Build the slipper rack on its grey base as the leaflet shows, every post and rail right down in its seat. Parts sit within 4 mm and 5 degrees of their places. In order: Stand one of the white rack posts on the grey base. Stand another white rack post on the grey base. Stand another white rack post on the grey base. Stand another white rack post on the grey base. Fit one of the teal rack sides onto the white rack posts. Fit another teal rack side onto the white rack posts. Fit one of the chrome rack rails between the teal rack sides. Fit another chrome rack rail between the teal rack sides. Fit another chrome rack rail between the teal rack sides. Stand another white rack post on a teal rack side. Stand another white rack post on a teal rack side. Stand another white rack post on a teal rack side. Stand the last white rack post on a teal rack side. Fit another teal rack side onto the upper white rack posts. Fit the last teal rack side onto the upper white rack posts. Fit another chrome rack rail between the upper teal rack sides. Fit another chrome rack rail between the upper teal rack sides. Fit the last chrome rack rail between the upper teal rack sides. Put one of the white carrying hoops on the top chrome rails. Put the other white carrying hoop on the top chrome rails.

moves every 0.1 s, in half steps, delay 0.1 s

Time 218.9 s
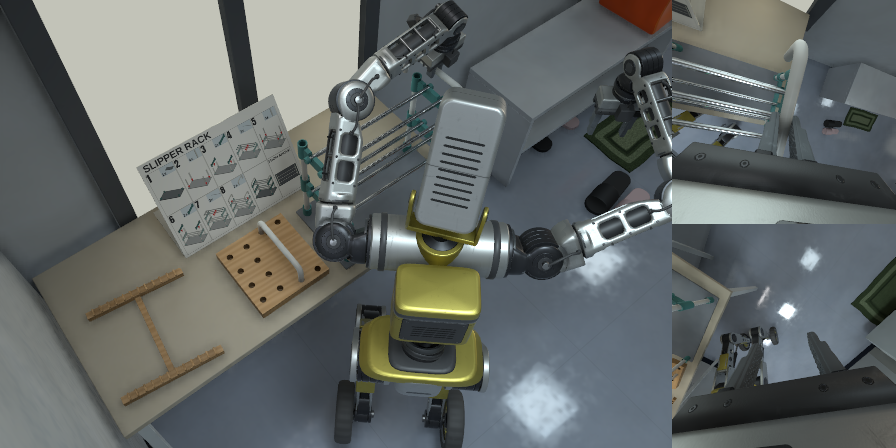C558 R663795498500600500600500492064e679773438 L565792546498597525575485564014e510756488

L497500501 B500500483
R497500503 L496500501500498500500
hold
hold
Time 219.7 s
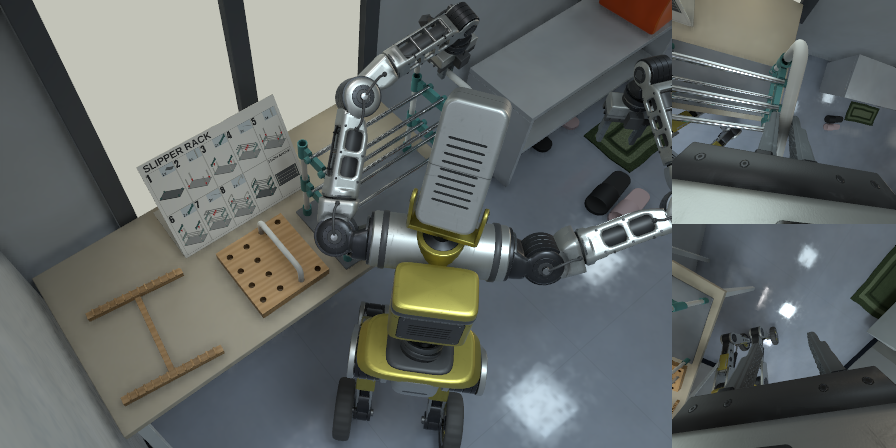C558 R666795494500600500599500487064e680772432 L570793545499597525577485562014e514756490

L501522498497500501500
L500526500
L500528500
L500530500
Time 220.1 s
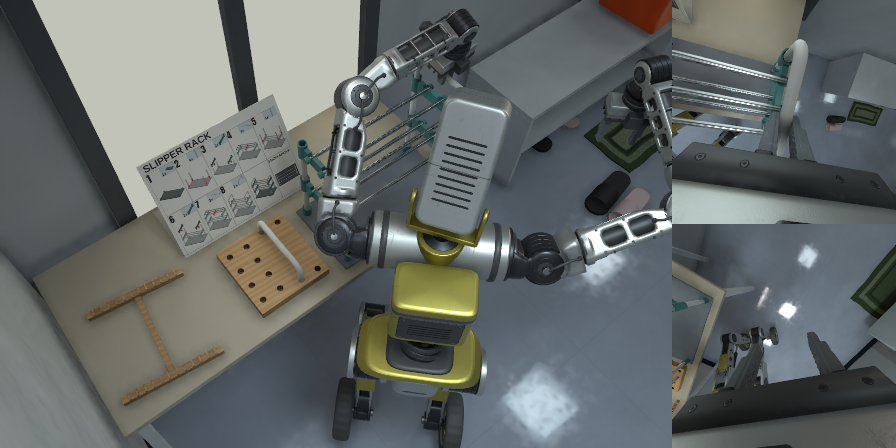C558 R666795494500600500599500487064e680772432 L570797545499597524577486562014e513758492

L500530500
L500520500
hold
hold
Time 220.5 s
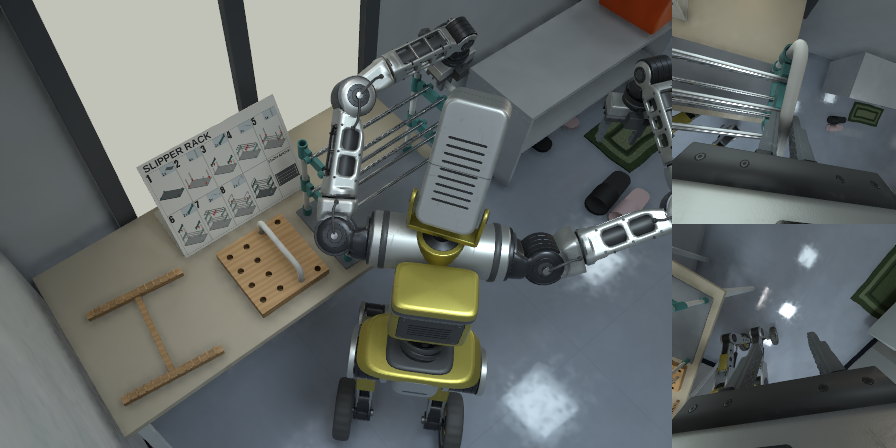C558 R666795494500600500599500487064e680772432 L570803545499597524577486562014e511759493

hold
L500500500500500500500
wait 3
L500500500500500500523
hold
hold
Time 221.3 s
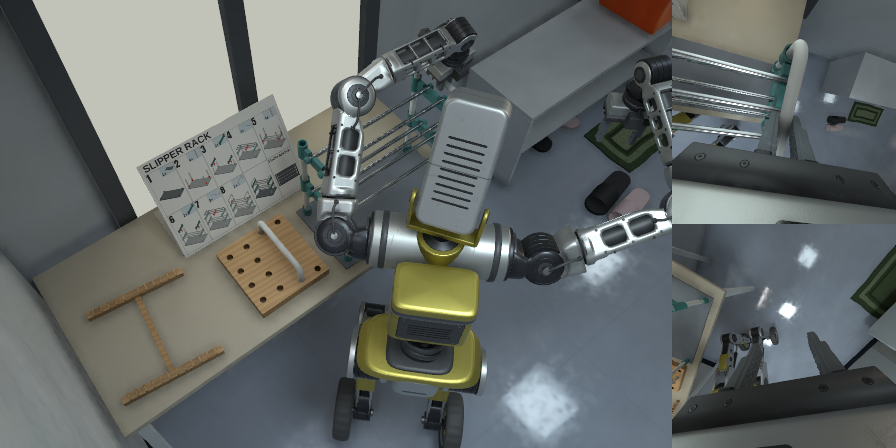C558 R666795494500600500599500487064e680772432 L570803545499597524577486562029e511759493

hold
L500492500
L500468500
L498444499
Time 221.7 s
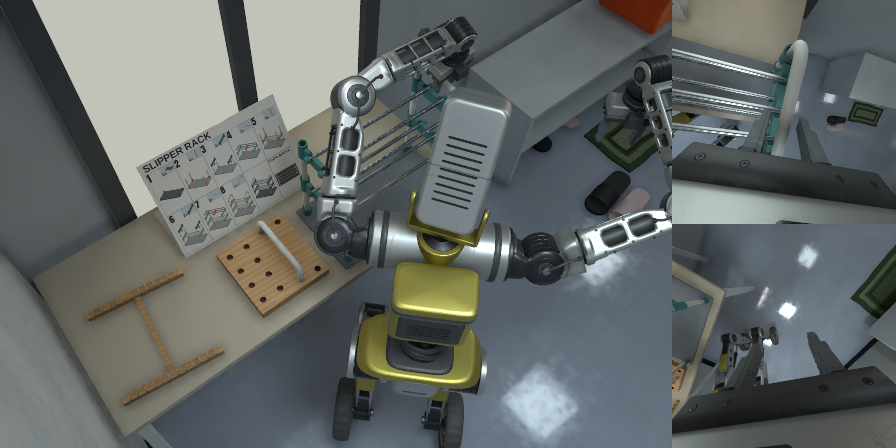C558 R666795494500600500599500487064e680772432 L570802545499597524577486562037e511759493

L497430497
L489442494500502500500
L477476488497502501500
L457512478497502501500e442486496
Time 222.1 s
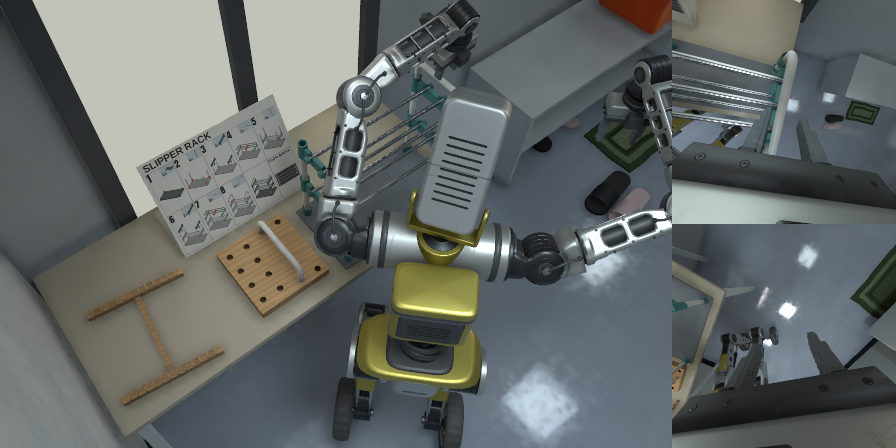C558 R666795494500600500599500487064e680772432 L569790544499597524578486561037e514756490

L438536465496504501500e408488495
L422548456494506500500e392498494
L419554452492506499500e393508492
L419556454492504499500e398514489
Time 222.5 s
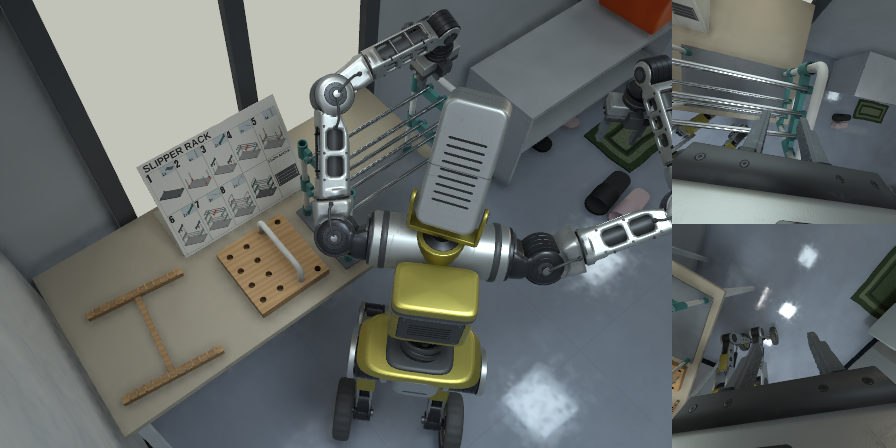C558 R666795494500600500599500487064e680772432 L557795538499598521580488559037e497754489

L419556454493504502500e403518485
L424550456493506502500e416520481
L441540464
L460526475496502501500
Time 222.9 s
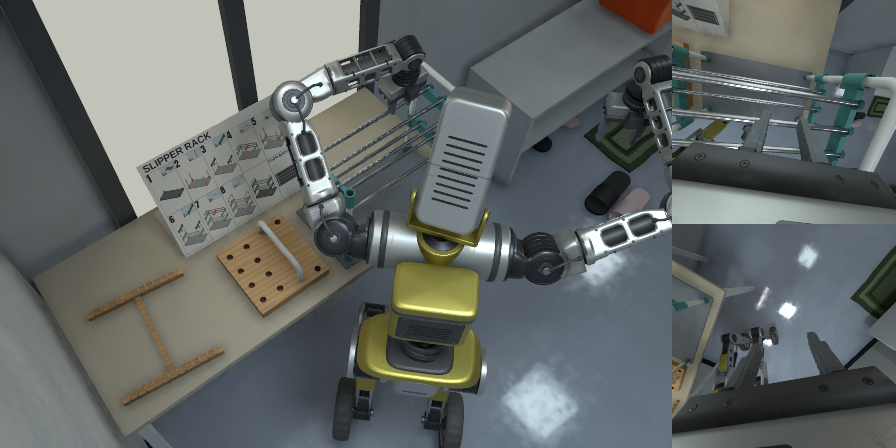C558 R666795494500600500599500487064e680772431 L542806529500599517581490557037e476758486

L481514489
L494504498
hold
hold
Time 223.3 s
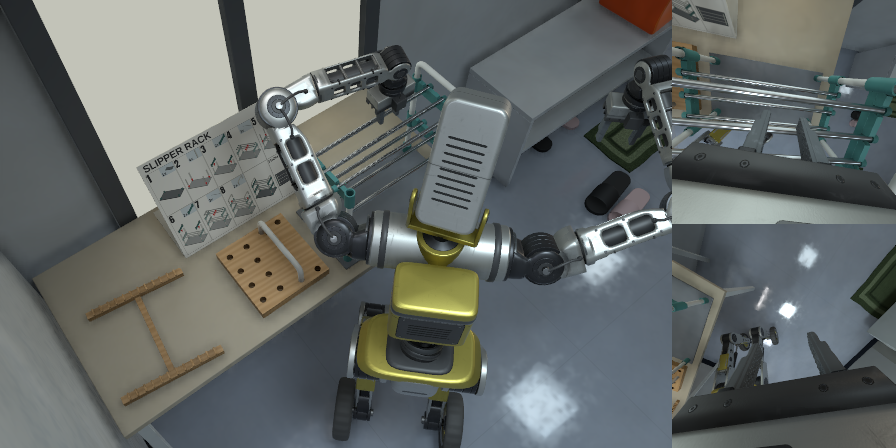C558 R666795494500600500599500487064e680772431 L534811525500599515582492556037e470760484

B498500503
B492500515
B483500533
R496498499 L497498497 B476499548
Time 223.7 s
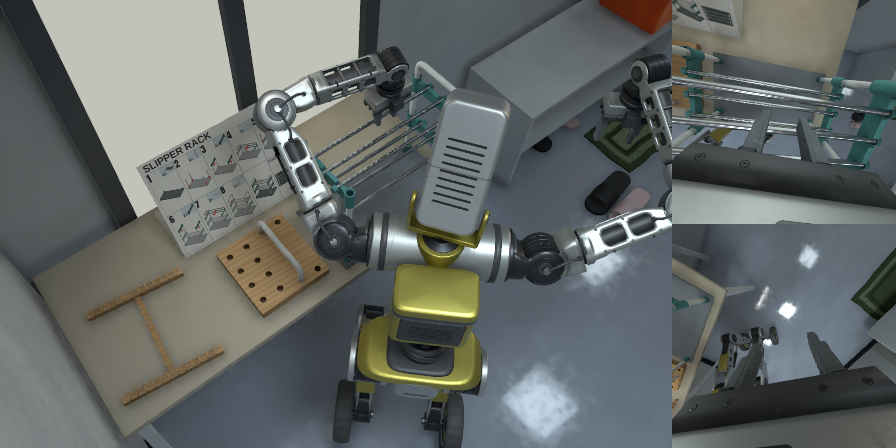C558 R664795496500600500600500490064e680772432 L531811523499599515581492559037e469760482

B473498554
R499500502 B475499550
B482499536
B492500517
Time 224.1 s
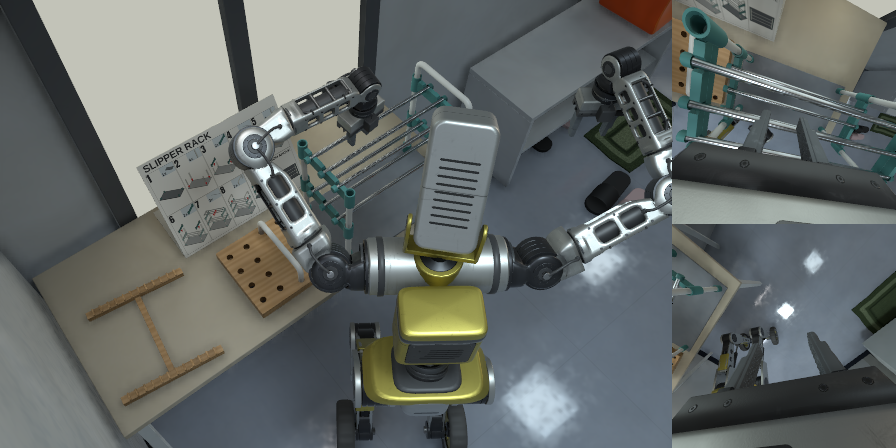C558 R649795500500600500600500505064e675772440 L514810506497599515571492570037e459760458

R504502499 L503502503
hold
hold
hold
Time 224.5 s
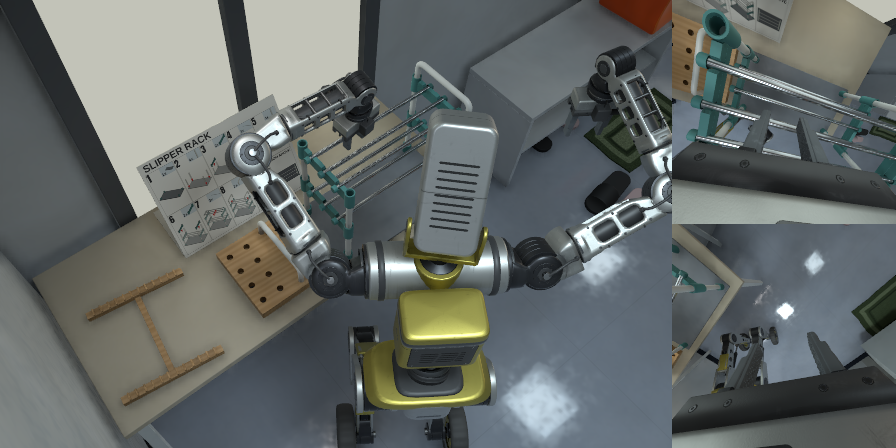C558 R648795500500600500600500507064e674772441 L513811505497599514570492571037e457760453

hold
hold
L474498489498502499500
L445496476496504499500
L420494463494504498500
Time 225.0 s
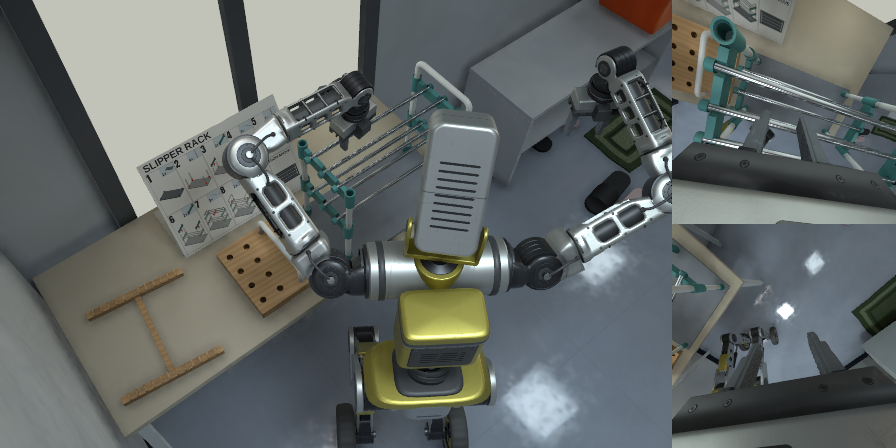C558 R648795500500600500600500507064e674772441 L509810503497599514571492570037e456760452

L408494455494506500500
L406498443492506499500e437532433
L410502436492506499500
L424504439494506500500
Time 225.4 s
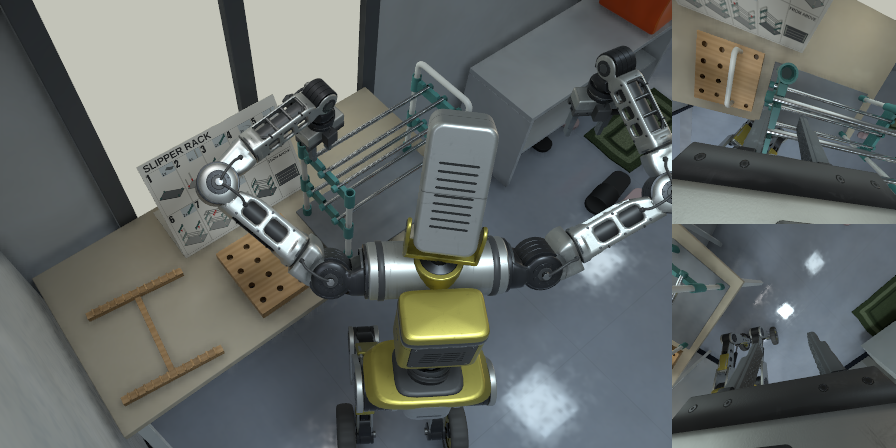C558 R648795500500600500600500507064e674772441 L490810493499600509573495568037e442767440

L438512446494504500500
L453536454494504500500
L462564459
L467586461496502501500
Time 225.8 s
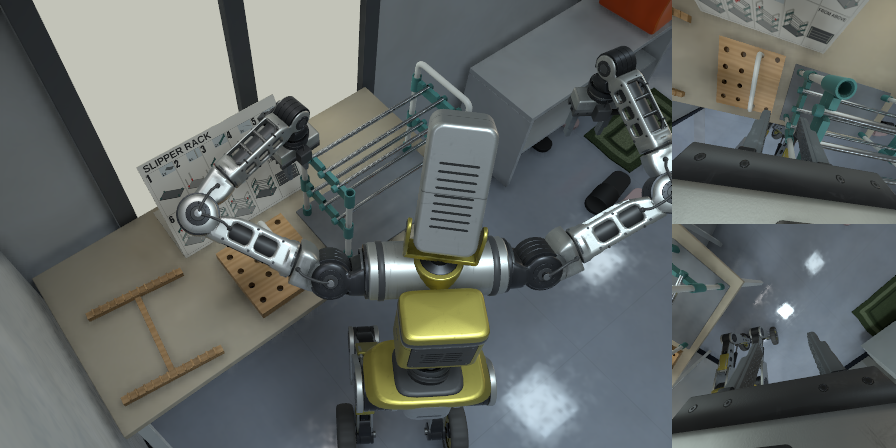C558 R648795500500600500600500507064e674772441 L478815482500600505576497565037e432777428

L470598460496504501500
L472602460496504501500
L474600461496502501500
L474600459496502501500
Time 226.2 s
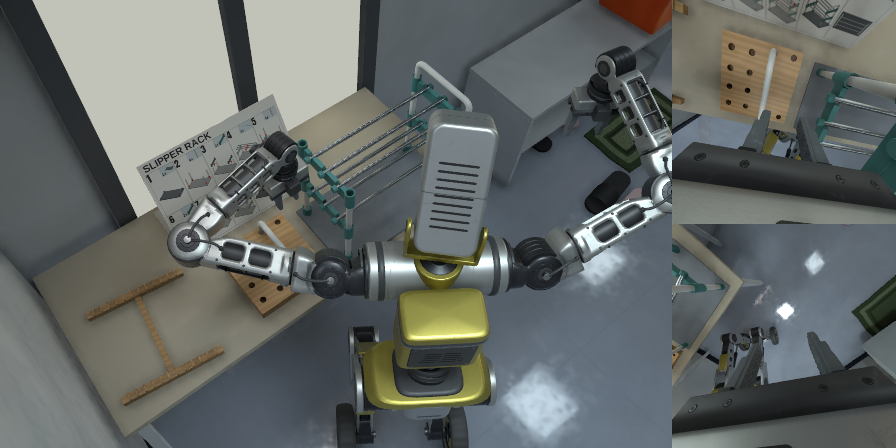C558 R648795500500600500600500507064e674772441 L472833474500600503577498564037e427791418

L476598460
L480580465498502499500
L485558476498502499500
L492530487
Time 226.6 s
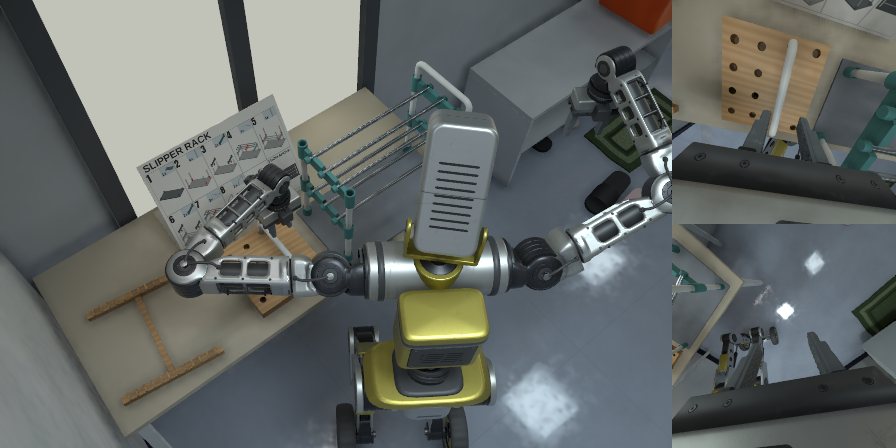C558 R648795500500600500600500507064e674772441 L466855466500600500578500562037e425802407

hold
L500500500
hold
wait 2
L497522503
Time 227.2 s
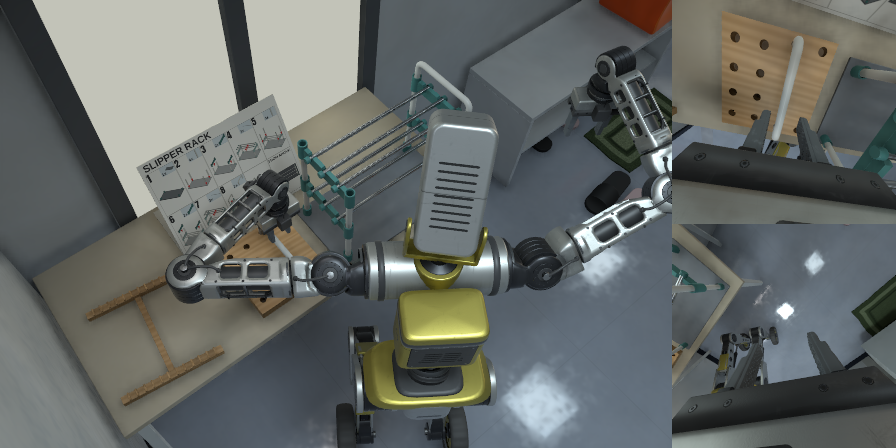C558 R648795500500600500600500507064e674772441 L466858465500600500578500562037e425804405

L494546506
L494566506
L495572507
L496562505
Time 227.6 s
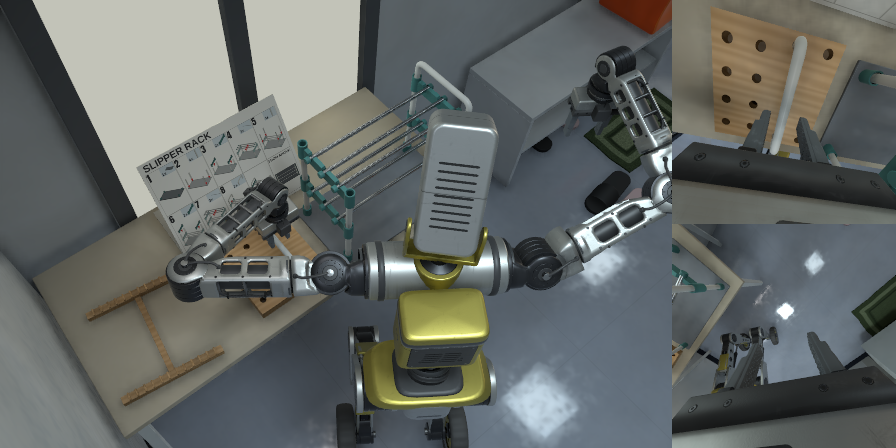C558 R648795500500600500600500507064e674772441 L465866466500600500578500562037e425804406

L499544502
L500522500
hold
L500500500
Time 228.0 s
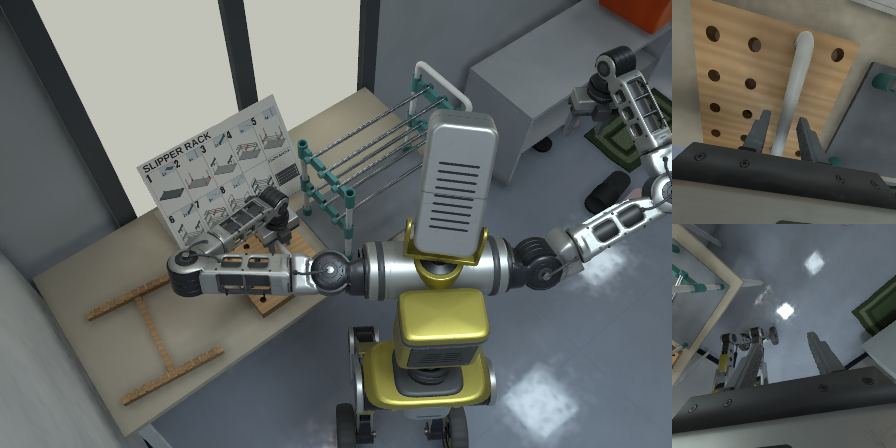C558 R648795500500600500600500507064e674772441 L464876466500600500578500562037e425803408

L500500500500500500462
hold
hold
hold
hold
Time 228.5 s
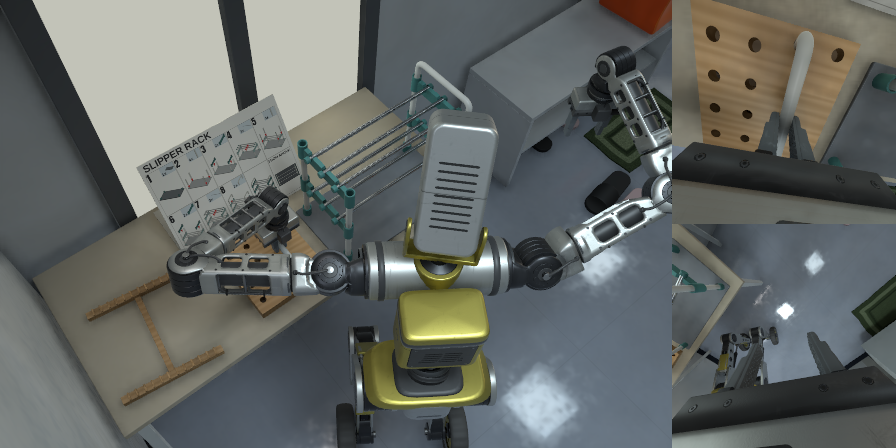C558 R648795500500600500600500507064e674772441 L464876466500600500578500562014e425803408

hold
L500472500
L502442501
L507416505
L512402508
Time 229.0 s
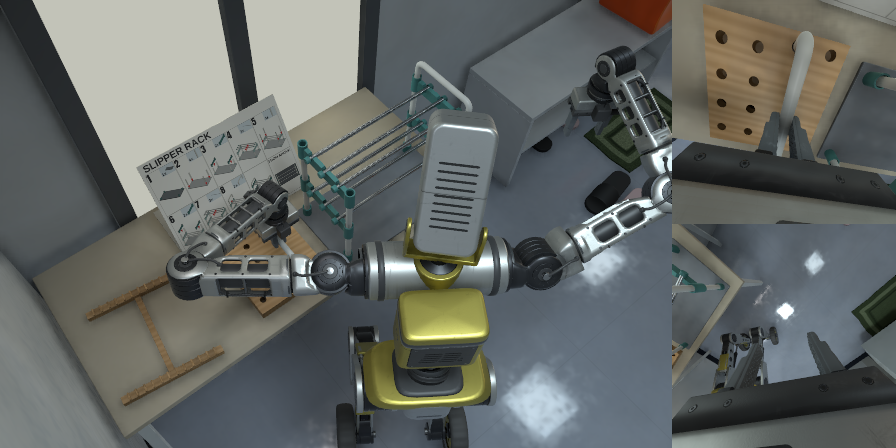C558 R648795500500600500600500507064e674772441 L465868466500600500578500562014e425804407

L523398514
L529398519
L534398523
L535400521
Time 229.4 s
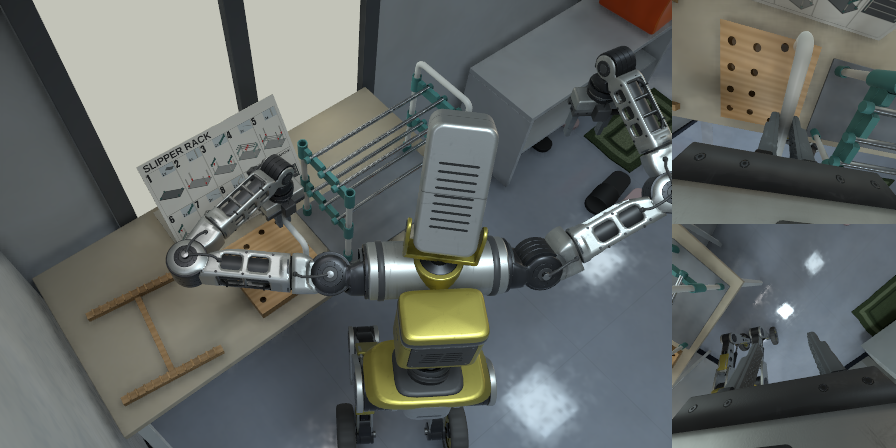C558 R648795500500600500600500507064e674772441 L470846470500600500578500562014e425799411

L535400521
L534400523
L534400523
L535400521
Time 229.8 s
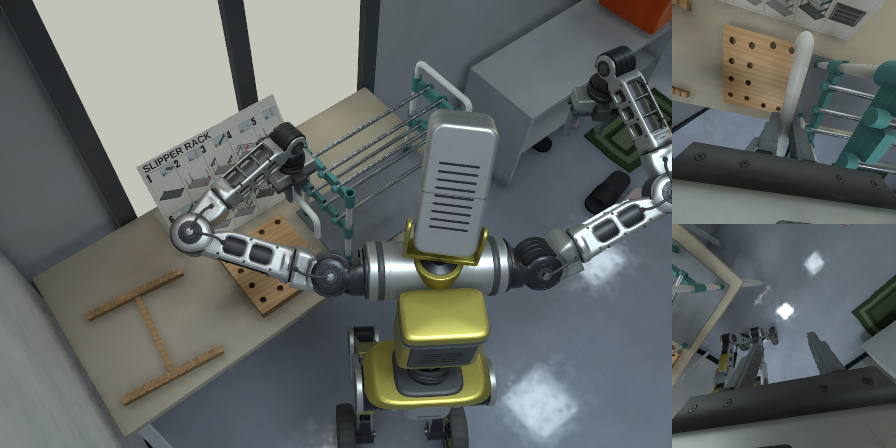C558 R648795500500600500600500507064e674772441 L477824474500600500578500562014e428789423

L535400521500502500500
L534402523
L534406523e540436537
L536412523e543428524
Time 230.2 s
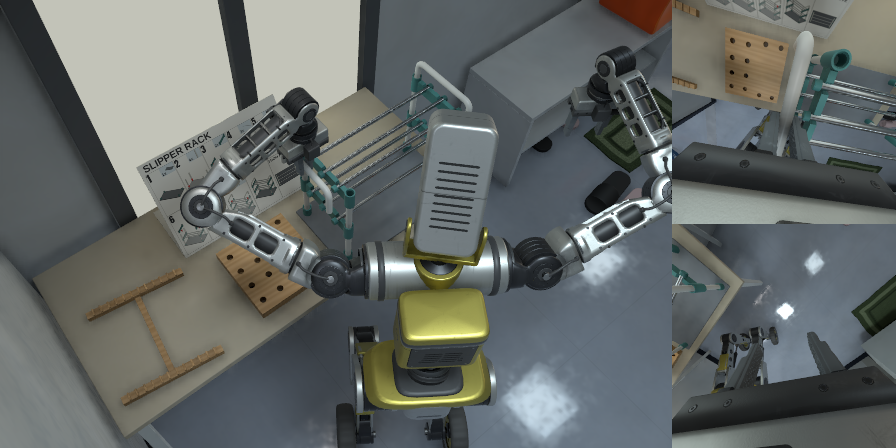C558 R648795500500600500600500507064e674772441 L485803479500600500579500562014e434777433

L544432526e547426517
L549456530e548440521
L538490524e531470520
L521516514
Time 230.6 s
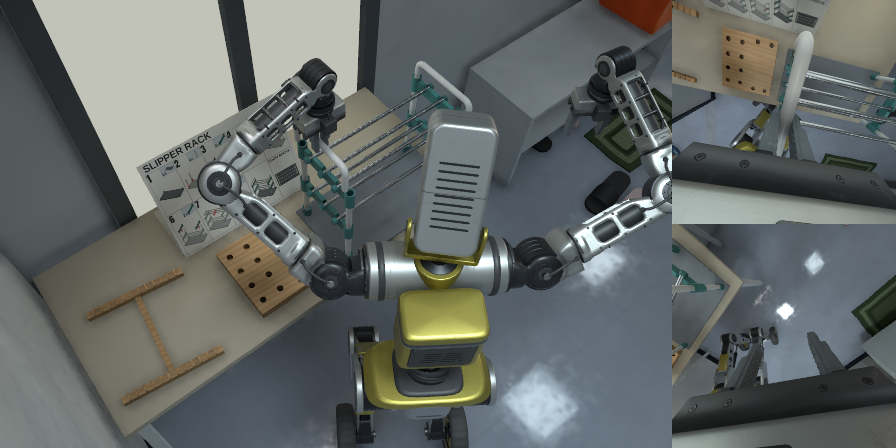C558 R648795500500600500600500507064e674772441 L494790484500600500579500562014e444763438

L506518506
L501506503
hold
hold
L500508500
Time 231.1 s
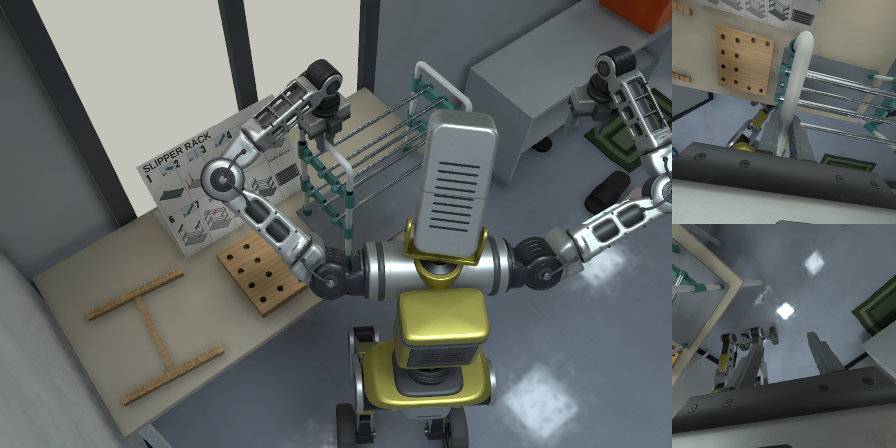C558 R648795500500600500600500507064e674772441 L496793486500600500579500562014e445762440

L500516500
L498520499
L498520499
L500524500
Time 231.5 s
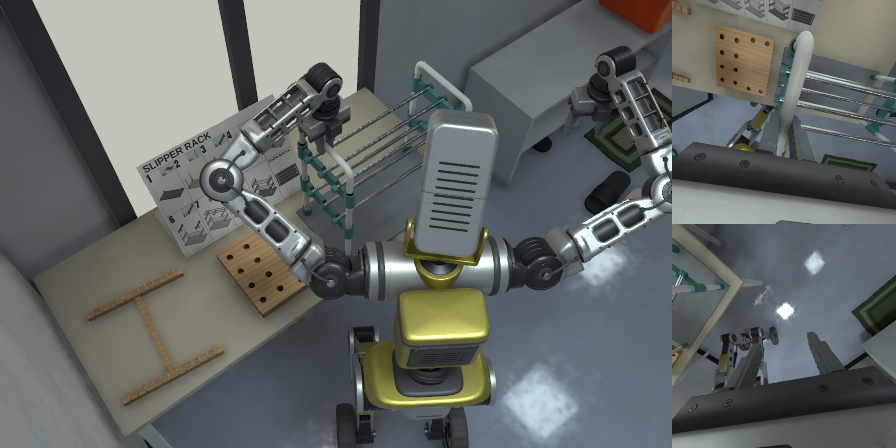C558 R648795500500600500600500507064e674772441 L496795486500600500579500562014e445763440

L500528500
L500528500
L501526498
L501516498
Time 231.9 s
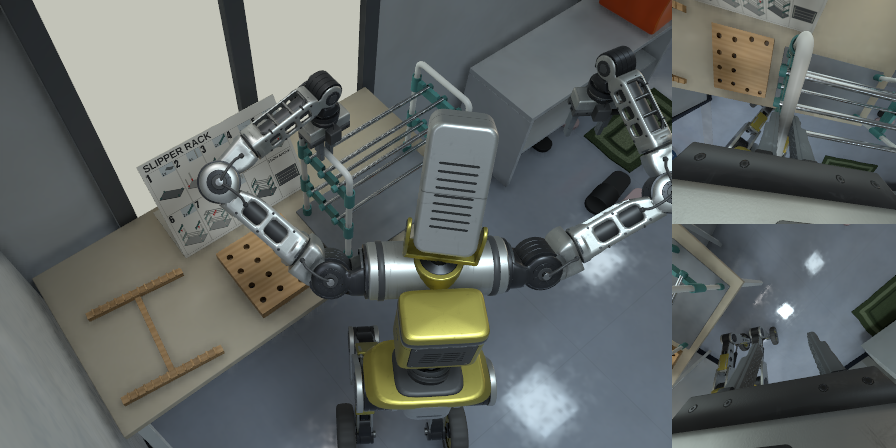C558 R648795500500600500600500507064e674772441 L496801486500600500579500562014e443766440

L500506500
hold
hold
L500500500
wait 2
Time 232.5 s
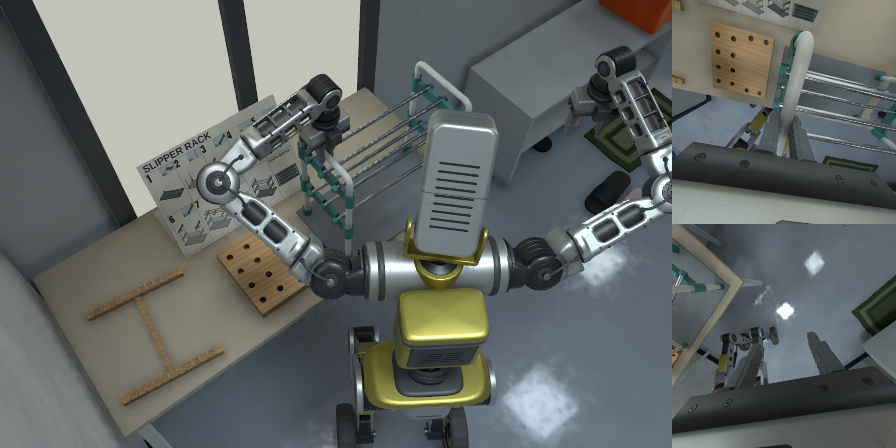C558 R648795500500600500600500507064e674772441 L496803485500600500579500562014e443766440

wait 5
L500500500500500500523
hold
hold
hold
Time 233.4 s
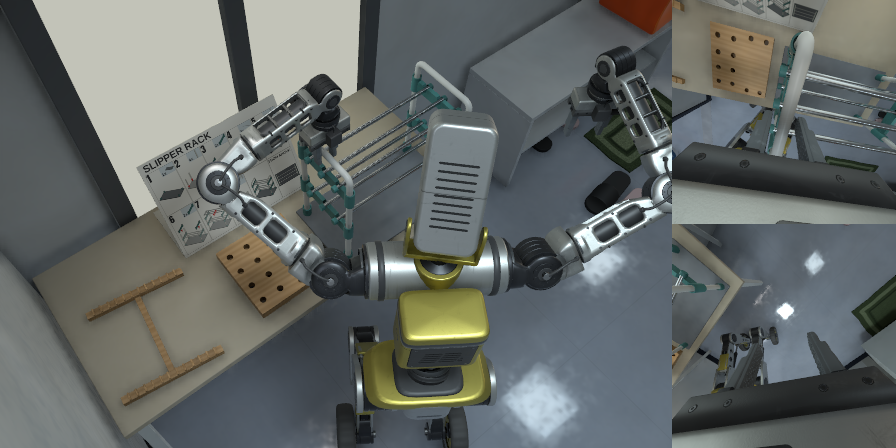C558 R648795500500600500600500507064e674772441 L496803485500600500579500562037e443766440

L500500500500500500522
L501502498
L499496496
L500470489
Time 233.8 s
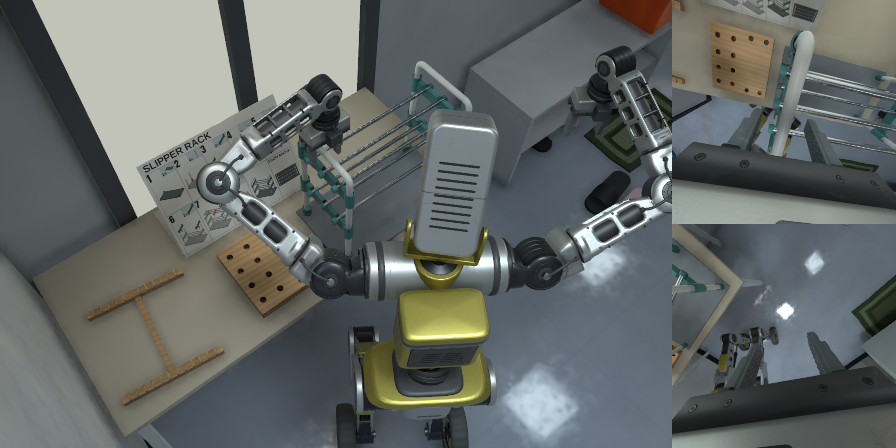C558 R648795500500600500600500507064e674772441 L496803485500600500579500562059e443766440

L501444479
L504434459
L505442443
L504460442
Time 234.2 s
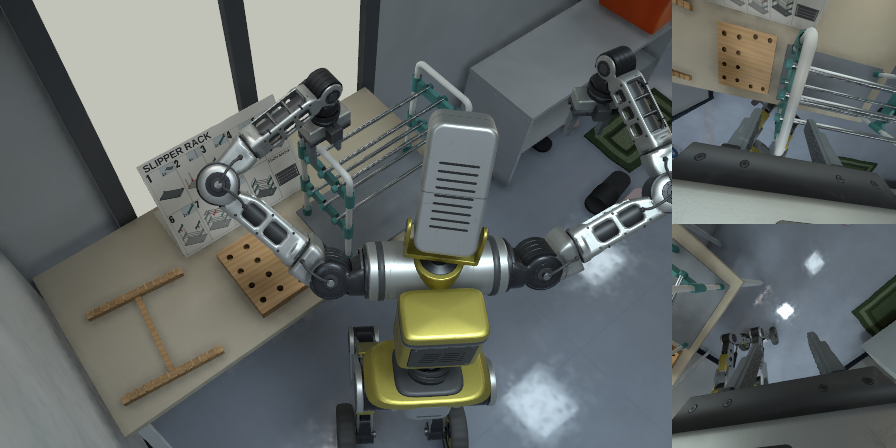C558 R648795500500600500600500507064e674772441 L496793480500600500579500562059e443764438

L501476454
L500490475
hold
hold
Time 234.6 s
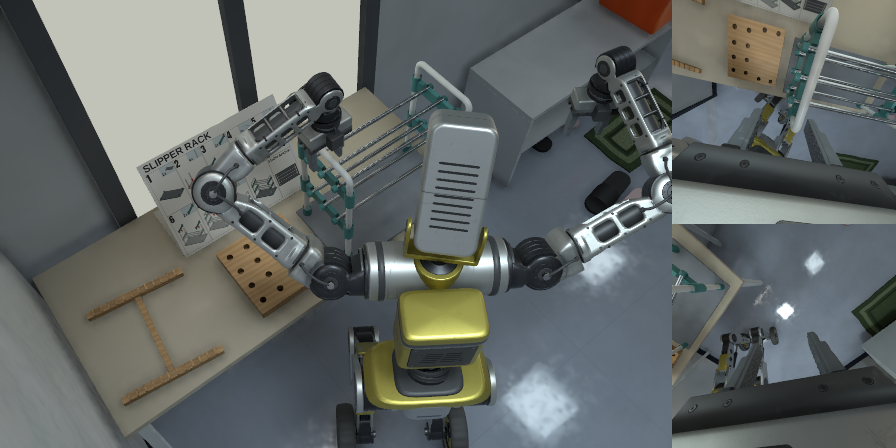C558 R648795500500600500600500507064e674772441 L496787471500600500579500562059e442762434

hold
hold
hold
hold
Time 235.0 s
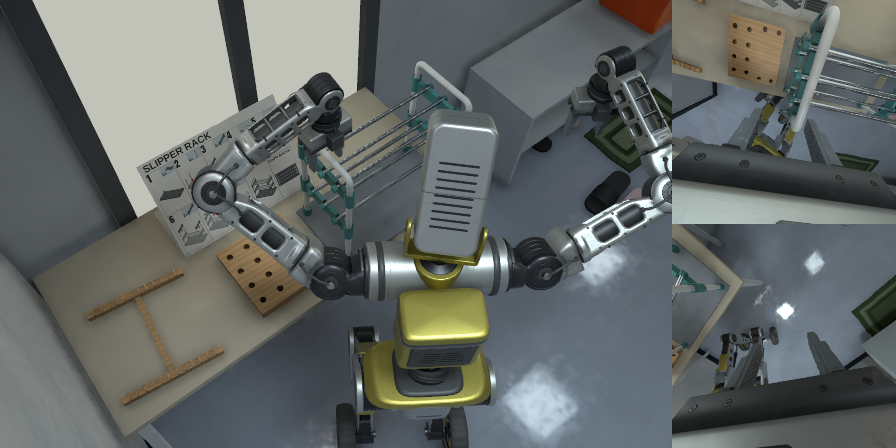C558 R648795500500600500600500507064e674772441 L496787471500600500579500562059e442762434

hold
hold
hold
